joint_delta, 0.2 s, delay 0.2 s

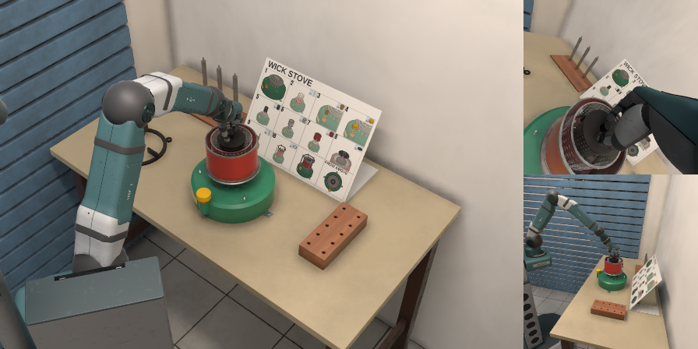R joints 40 25 105 11 0, 524 -372 243, 3 -3 -100, 76 -65 4, 15, tips 15 25 125, 15 68 126, 6 43 73. Torso joints 667. Base. Camera -827 -122 1427, 69 -17 -70, -24 -97 0

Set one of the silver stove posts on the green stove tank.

R503481477542498501t500499500i499500500m499500501
